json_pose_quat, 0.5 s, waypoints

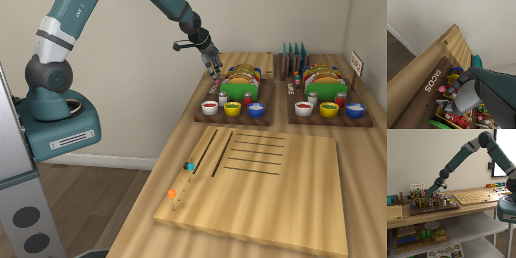R 649 67 97, 10 -31 -95, 85 53 -8, 15, tips 15 26 125, 15 68 125, 7 44 74. Base. Camera -63 -893 495, 47 75 -46, 83 -55 -6
{"arm": {"position": [0.649, 0.067, 0.097], "rotation": [0.119, 0.474, 0.865, -0.112], "gripper": 0.015, "thumb": [0.015, 0.026, 0.125], "index": [0.015, 0.068, 0.125], "middle": [0.007, 0.044, 0.074]}, "base": [0.000, 0.000, 0.000]}

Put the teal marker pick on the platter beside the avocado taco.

{"arm": {"position": [0.520, -0.071, 0.103], "rotation": [0.079, 0.596, 0.789, -0.129], "gripper": 0.014, "index": [0.015, 0.067, 0.125], "middle": [0.007, 0.043, 0.074]}}
